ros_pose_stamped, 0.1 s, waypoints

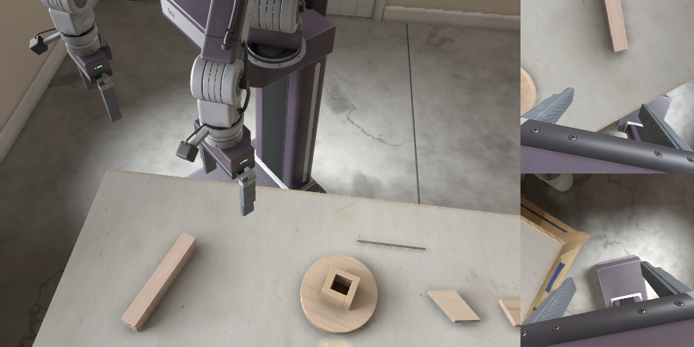R 432 50 106, 0 0 -100, 0 -100 0, 110. L 355 428 129, 0 0 -100, 0 -100 0, 110. Camera 627 891 861, -37 -49 -79, -80 60 0
right_pose: {position: {x: 0.4321, y: 0.0496, z: 0.1065}, orientation: {x: 1.000, y: 0.000, z: -0.001, w: 0.001}}
right_gripper: {position: 0.1100}
left_pose: {position: {x: 0.3547, y: 0.4277, z: 0.1291}, orientation: {x: 1.000, y: 0.000, z: 0.000, w: 0.001}}
left_gripper: {position: 0.1100}

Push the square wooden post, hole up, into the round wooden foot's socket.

right_pose: {position: {x: 0.4317, y: 0.0494, z: 0.1066}, orientation: {x: 1.000, y: 0.000, z: -0.001, w: 0.001}}
left_pose: {position: {x: 0.4620, y: 0.4443, z: 0.1063}, orientation: {x: 0.988, y: 0.137, z: 0.064, w: -0.013}}
left_gripper: {position: 0.0644}
